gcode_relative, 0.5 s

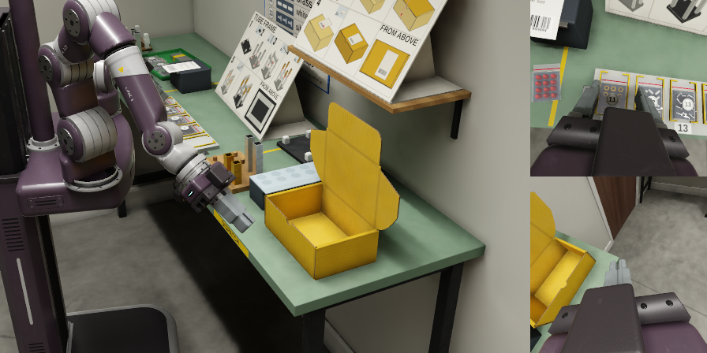R 353 -507 966, 62 -51 -60, -64 -77 0, 4. L 241 480 855, 62 16 -77, 22 -98 -2, 66. Base. Camera 184 -1577 1658, 17 86 -48, 98 -19 0

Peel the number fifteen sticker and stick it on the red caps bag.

T1 G91 G1 X0.3 Y-0.3 Z-0.3 A0.0 B0.0 C0.0 S7.0
T2 G91 G1 X47.6 Y-79.7 Z19.2 A16.1 B3.1 C-27.3 S62.5
